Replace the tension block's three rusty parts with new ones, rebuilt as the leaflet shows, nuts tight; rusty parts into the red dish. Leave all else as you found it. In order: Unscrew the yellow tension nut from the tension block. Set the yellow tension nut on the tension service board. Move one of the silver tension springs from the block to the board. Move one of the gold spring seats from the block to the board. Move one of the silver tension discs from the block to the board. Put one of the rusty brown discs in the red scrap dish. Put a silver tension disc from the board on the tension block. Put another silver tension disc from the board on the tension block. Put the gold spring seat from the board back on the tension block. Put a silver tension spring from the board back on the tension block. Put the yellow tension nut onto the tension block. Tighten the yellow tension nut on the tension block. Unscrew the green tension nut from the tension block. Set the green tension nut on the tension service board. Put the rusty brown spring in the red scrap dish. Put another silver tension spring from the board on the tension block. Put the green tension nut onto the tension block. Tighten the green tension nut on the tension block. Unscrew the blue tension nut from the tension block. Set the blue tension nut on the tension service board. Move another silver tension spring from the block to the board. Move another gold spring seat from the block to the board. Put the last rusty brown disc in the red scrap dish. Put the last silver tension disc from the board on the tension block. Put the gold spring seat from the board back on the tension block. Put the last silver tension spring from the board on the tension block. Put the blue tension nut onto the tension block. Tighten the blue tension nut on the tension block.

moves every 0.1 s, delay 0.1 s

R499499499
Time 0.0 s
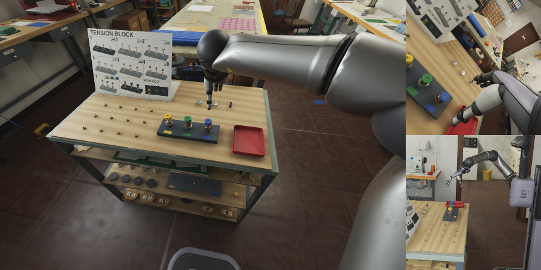C549 R505578358499600500516500599081t513490603i518589604m503590605r489590602e553527279 E510549

R499499500
R499498502502500500500
R498495506505500501500
R497491511510499502500
R496487515514498503500
R494482518518497505500e505499498
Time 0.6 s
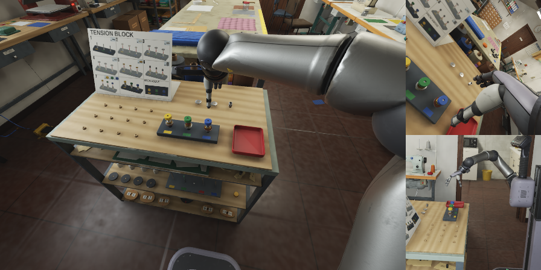C549 R504577361498600507515493599081t513490603i518589604m503590605r489590602e553527279 E510549

R490477520520495506500e506500498
R486472520523492508500e506499497
R481468519525489509500e506498496
R477465514526485510500e507498495
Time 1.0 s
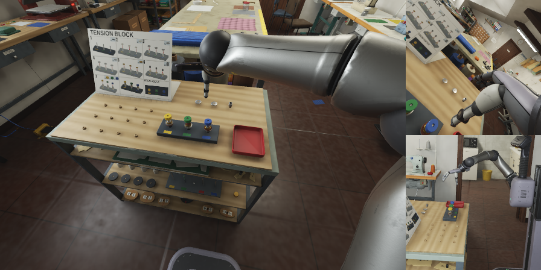C549 R500567370487593534509467594081t513490603i518589604m503590605r489590602e555527278 E510549

R475464508525482511500e509498494
R478463502523480512500e513499493
R485465496519480512500e518500492
R492467491516480512500e523501490
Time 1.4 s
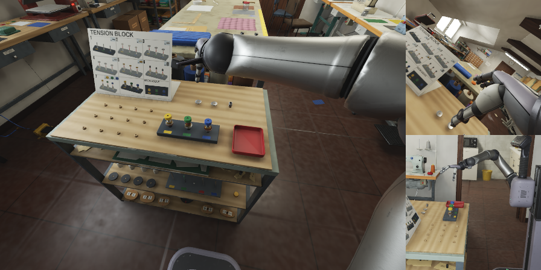C549 R493556372469580552498445584081t513490603i518589604m503590605r489590602e559526275 E510549

R497473484512479511500e526503489
R500481478508478509500e527504488
R502490472503476506500e528505487
R505500467499476503500e528506486
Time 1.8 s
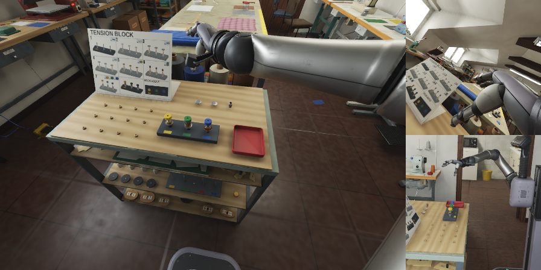C549 R491546366444567549484433572081t513490603i518589604m503590605r489590602e568527271 E510549

R509510463494478498500
R515521462489480494500
R521528463486484490500e526509484
R527535465484488487500e526510485
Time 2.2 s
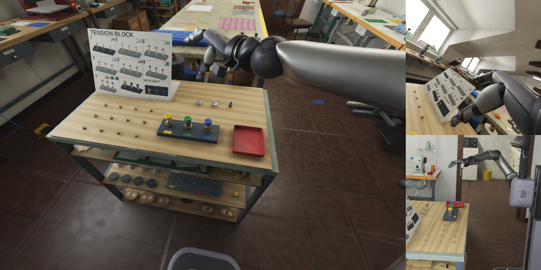C549 R494551354437572531466439572081t513490603i518589604m503590605r489590602e577529266 E510549

R534539468482493484500e525511484
R541542472481499481500e523511484
R546542477481504480500e521512484
R550540481483509479500e520512485
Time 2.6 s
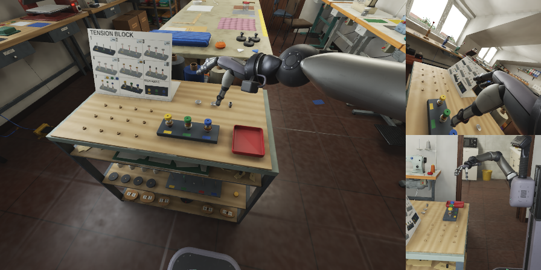C549 R507565343450586510451463579081t513490603i518589604m503590605r489590602e586533261 E510549

R553537486485513479500e518512485
R554533489487516479500e516511486
R554528492490518481500e515511487
R552523494493519482500e513510488
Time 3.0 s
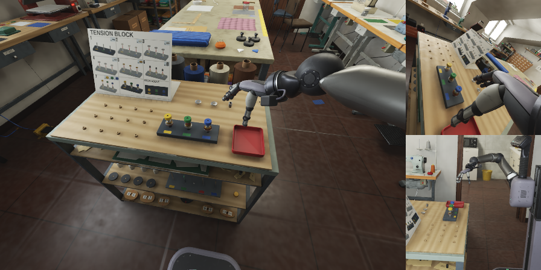C549 R526578338473596500458489590081t513490603i518589604m503590605r489590602e592538256 E510549

R548518496495520484500e511509489
R544513498497519486500e510509490
R538509499499518488500e508508492
R533507499500516490500e507507493
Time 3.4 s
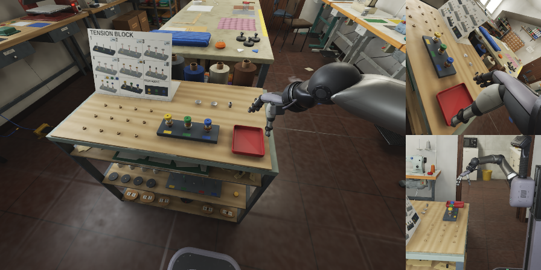C549 R545585336492600498481500598081t513490603i518589604m503590605r489590602e596541252 E510549

R526504499501513492500e505505494
R519503499501510494500e504504495
R512501499501506496500
R506500500
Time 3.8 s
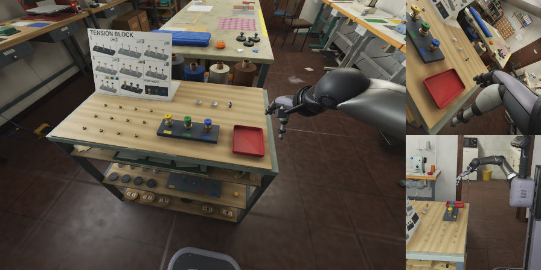C549 R553586336499600500495500600081t513490603i518589604m503590605r489590602e597543250 E510549

R502499500500501499500
hold
hold
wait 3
R498499500
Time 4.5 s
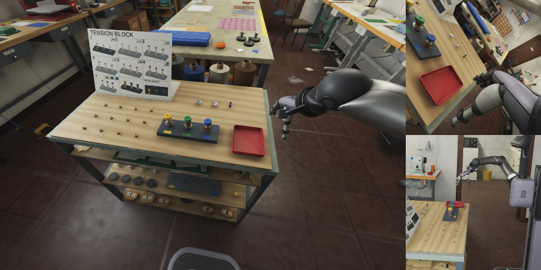C549 R554586336500600500496500600081t513490603i518589604m503590605r489590602e597543250 E510549

hold
hold
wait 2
B502504500
B505513500
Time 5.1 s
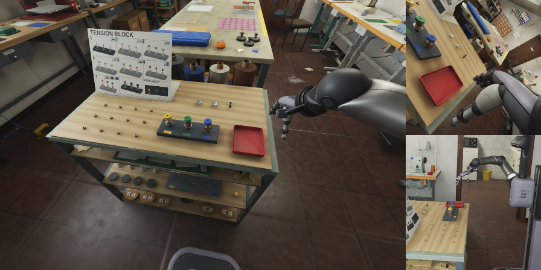C549 R554586336500600500496500600081t513490603i518589604m503590605r489590602e596542251 E510549

B510524499
B515535499
R496500502 B519544499
B522551499
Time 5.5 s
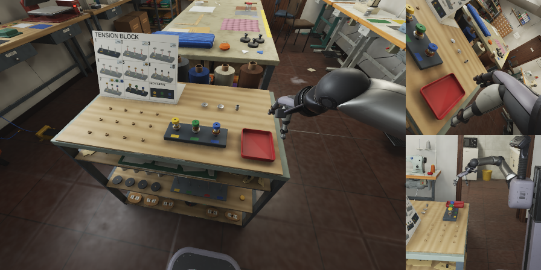C549 R553586336500600500496500600081t513490603i518589604m503590605r489590602e596542251 E510549

B524556498
B525558498
B525558499
B523556499
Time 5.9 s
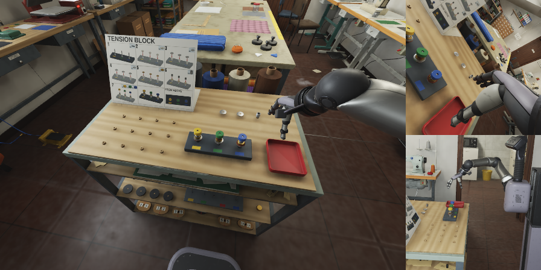C549 R553586336500600500496500600081t513490603i518589604m503590605r489590602e597542250 E510549

B521551498
B519543499
B515534499
B510524499
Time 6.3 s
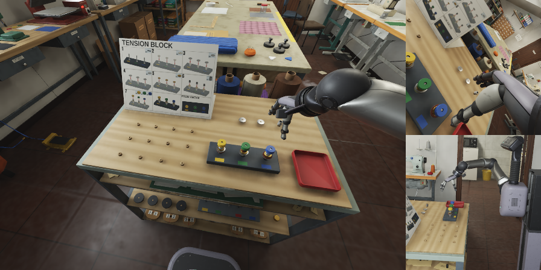C549 R554586336500600500496500600081t513490603i518589604m503590605r489590602e598542250 E510549

B505513500
hold
hold
hold
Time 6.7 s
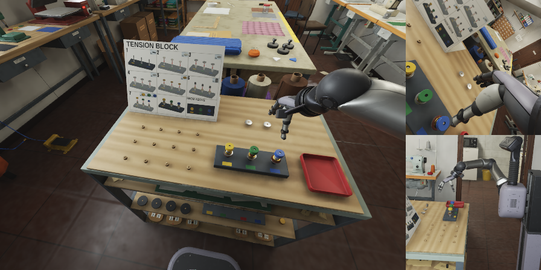C549 R554586336500600500496500600081t513490603i518589604m503590605r489590602e597542250 E510549

hold
hold
hold
hold
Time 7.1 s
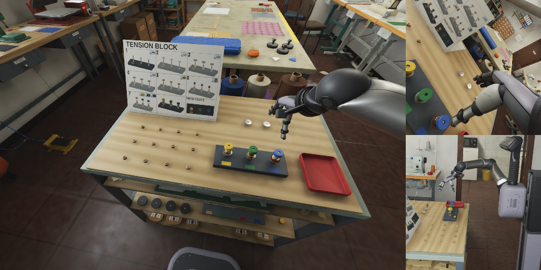C549 R554586336500600500496500600081t513490603i518589604m503590605r489590602e597542250 E510549

R499500500
R499505500e500505500
R499513500e500514500
R499521500e500522500
R499524500e500526500
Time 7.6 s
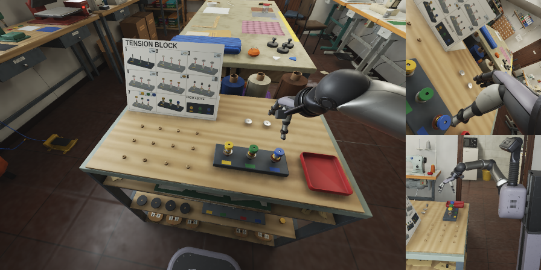C549 R554586336500600500496500600081t513490603i518589604m503590605r489590602e597542250 E510549

R499522500e500524500
R499515499e500517500
hold
hold
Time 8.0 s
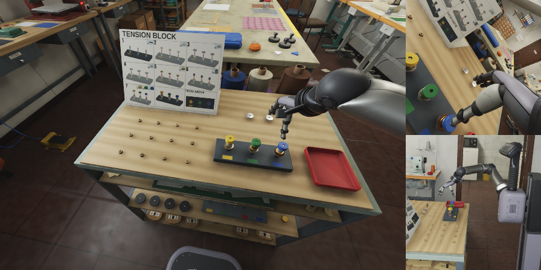C549 R554586336500600500496500600081t513490603i518589604m503590605r489590602e597542250 E510549

hold
R499500500
E490499
E468496
E445493
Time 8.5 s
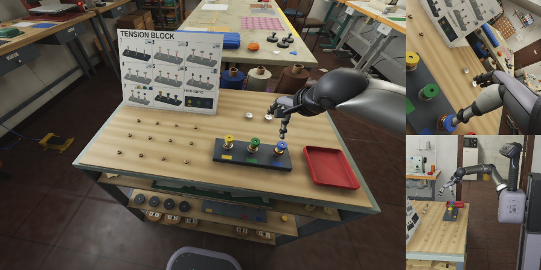C549 R549586339500600500491500600081t513490603i518589604m503590605r489590602e596542255 E507549

E435492
E449493
hold
hold
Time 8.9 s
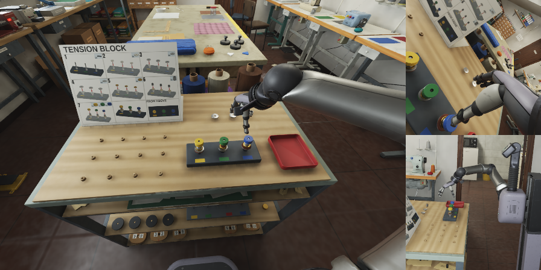C547 R524586347500600500469500595081t513490603i518589604m503590605r489590602e589543276 E494547

hold
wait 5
Ri501500500r500489501
Ri502500500m501500500r500467495
Rm502500500r501448474
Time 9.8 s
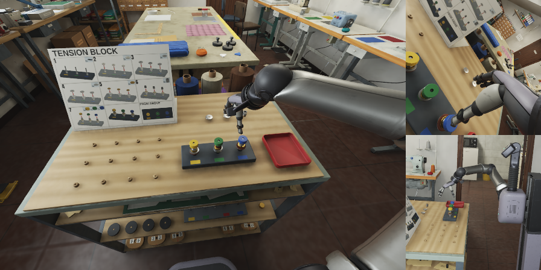C547 R522586347500600500468500595081t513490603i519589604m503590605r489577603e588543277 E493547

Rr502455458
Rr502476459
hold
Rr500501491
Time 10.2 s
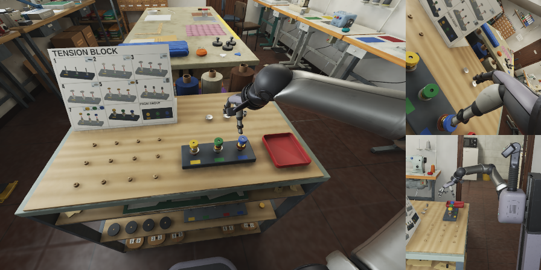C547 R522586347500600500468500595081t513490603i520589604m505590605r491533561e588543277 E493547

Rr500501497
R496498498500501500500r500500499
R491496496500503500500t500502501i500497501m500498500
R480496492501506500500t500510501i500487501m500490500
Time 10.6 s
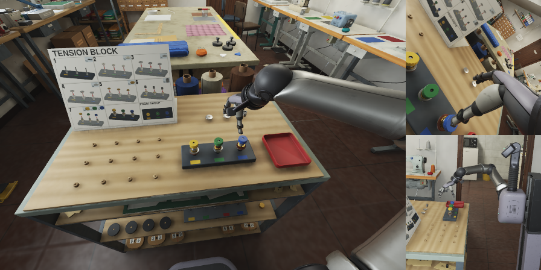C547 R522586347500600500468500595081t513489603i520589604m505590605r492534556e588542277 E493547

R468498486501508500500t500511501i500486501m500488500
R457502481501510500500t500513501i500488500m500488500
R449506478500510500500t500511500i500490500m500488500
R449509478500511500500t500512500i500490500m500488500e459475513
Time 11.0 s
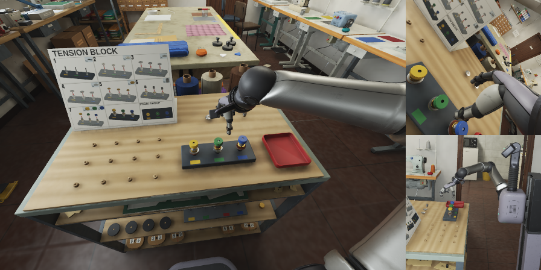C547 R511586342500600501478499597061t513502605i520574605m505577605r492534556e579534279 E493547

R452511480500511500500t500510500i500496500m500489500
R461512483500511500500t500504500i500496500m500495500
R468512486500510500500t500503500m500497500
R478510490500509500500t500505499i500495499m500498499r500500499
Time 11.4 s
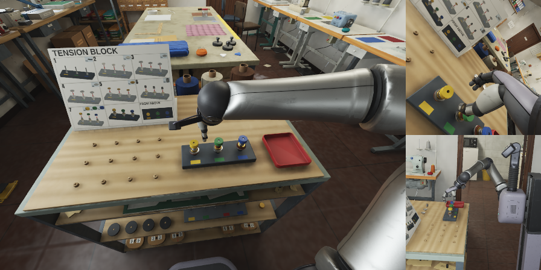C547 R496590336500600501490499600042t513512605i520567606m505566605r492534556e565527283 E493547

R486508494t500499500i500499500m500499500r500501500
R493505497499504501500t500505500i500497500m500497500r500500499
Rt500499500i500501500m500500501r500500501
R498501499
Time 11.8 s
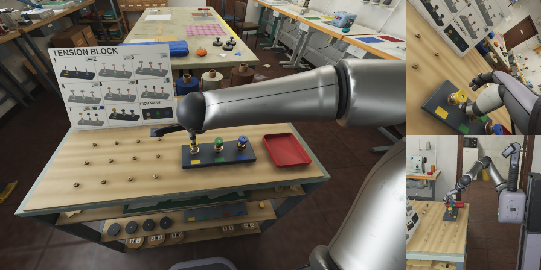C547 R491593334500600500498500600037t513515605i520564605m505564605r492534555e560526284 E493547

R499500499500500500500t500499500m500501500
hold
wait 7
R499501500
R499505500
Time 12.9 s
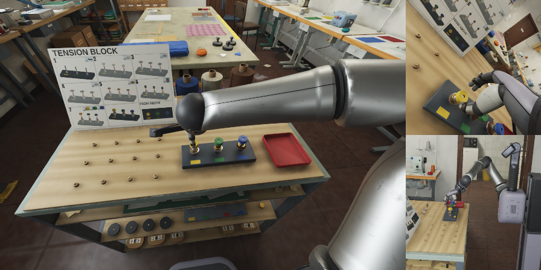C547 R491593333500600500498500600038t513514605i520565605m505564605r492534556e560525284 E493547

R499511499
R499514499
R499514499
R499510500
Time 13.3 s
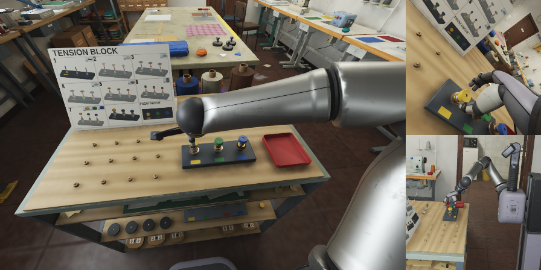C547 R491596333500600500498500600038t513514605i520565605m505564605r492534556e559526285 E493547

R499506499e500503504
hold
hold
hold
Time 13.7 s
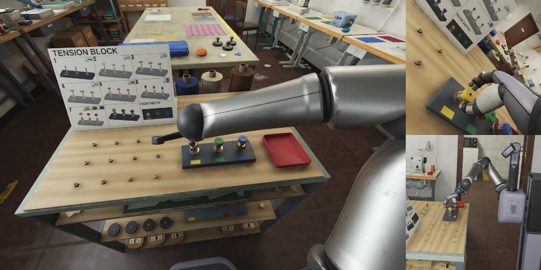C547 R491599333500600500498500600038t513514605i520565605m505564605r492534556e559527286 E493547

R499500500t500505500i500496500m500496500
Ri500490500m500495500
Rt500505500m500495500
Rt500505500i500495500m500495500
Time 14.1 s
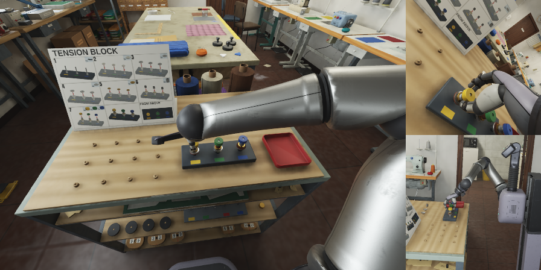C547 R491599333500600500498500600028t513518605i520557605m505560605r492534556e559527286 E493547

Rt500504500i500497500m500495500
Rt500504500i500501500
Rt500507498i500496499m500497499r500500499
Rt502521493i499489497m500491496r500500497
R500500499500496500500t503526489i498486495m500488494
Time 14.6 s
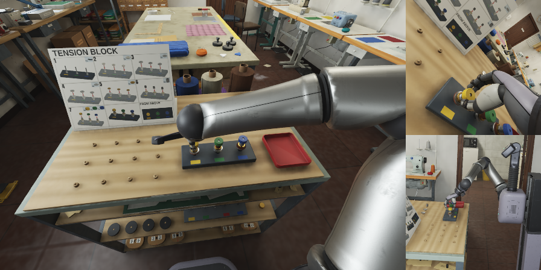C547 R491599333500600500498500600023t513521605i520556605m505557606r492534556e559527286 E493547

R500499499500477500500t502519494i498490497m500491496
R499499500500457500500t502519494i498490497m500490496r500500498
R499499500500443500500r500500498e547533504
R499499499501440500500t500515496i499491498m500492498
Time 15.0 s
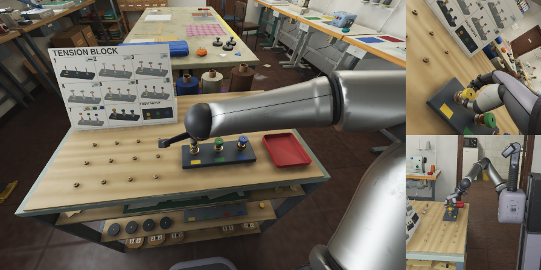C547 R491599333500600499468501595020t514523604i520555605m505556605r492534553e568532287 E493547

R500499500502455500500t500507498i500496499m500497499r500500501
R499499500502474501500t500499500i500501500m500501500
R499499500501490500500t500498500i500502500m500502500
Rt500498500i499503500m500504500
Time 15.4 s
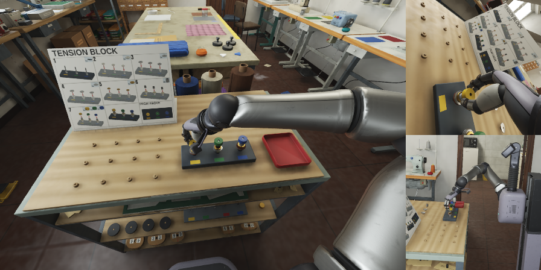C547 R491599333500600500427500569023t514521604i520555605m505557605r492534553e576540288 E493547

Rt500497500i500504500m500504500
Rt499493500i500507500m500506500r500500501
Rt499494500m500505500r500500502
Rt499496500i500505500
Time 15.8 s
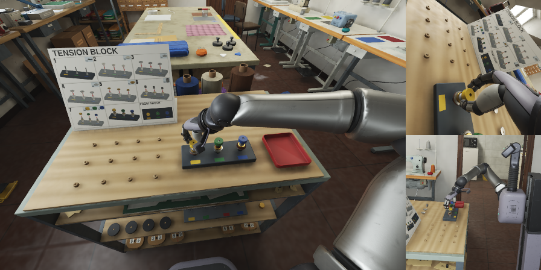C547 R491599333500600500427500568035t513515604i520562605m505563605r492534554e576540288 E493547

hold
Rr500500501
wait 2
R499499510
R498498520
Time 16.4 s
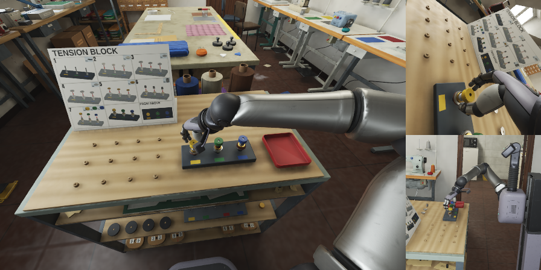C547 R491598334500600500427500568039t513513604i520565605m505564605r492534555e576540288 E493547

R492498525t500501500
R486499522
R478499512500499500500
R474499502t501506500e481497511
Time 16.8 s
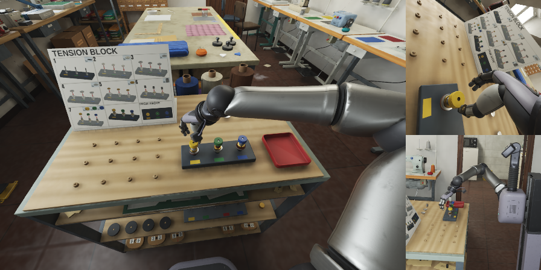C547 R488598342500600500426500568042t510510604i520565605m505564605r492534555e570540292 E493547

R478499488t503506500e487495504
R486499478t506505500e496493497
R500500474t507501500e507494491
R511500477t506497501e515498488
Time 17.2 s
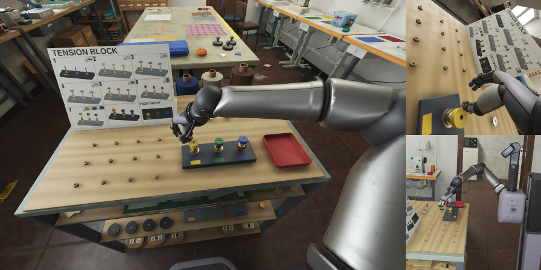C547 R483598337500600500426500567031t512521603i520565605m505564605r492534555e568538292 E493547

R520500487t504494501e520503489
R523500498t501492501
R519500510t498491501
R512500518t494492501
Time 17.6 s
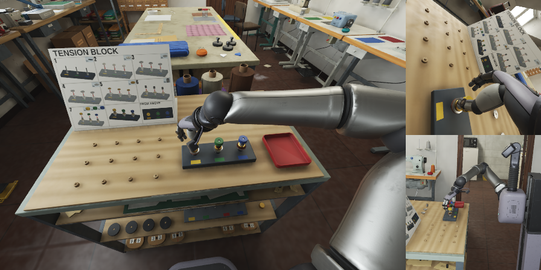C547 R489598335500600500426500567038t521514604i520565605m505564605r492534555e574540290 E493547

R501501522t492496500
R490501521t491501500
R480500513t493506499
R475499502t496509500
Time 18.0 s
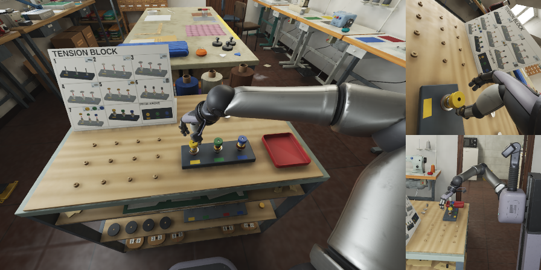C547 R487598341500600500426500567047t509505604i520565605m505564605r492534555e570541293 E493547

R478499489t501510500
R486499478t505509500e495493497
R499500474t509505500e507496492
R511500476t510499501
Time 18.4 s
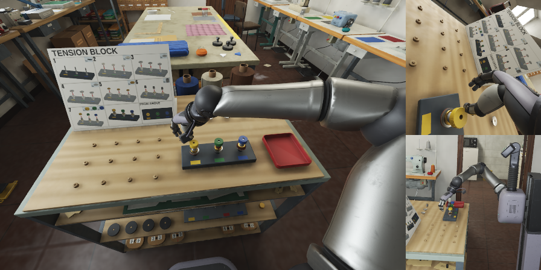C547 R483598337500600500426500567029t508523603i520565605m505564605r492534555e568538292 E493547

R520501486t508494502
R524501498t504490502
R520501510t499489502
R513501519t495490501
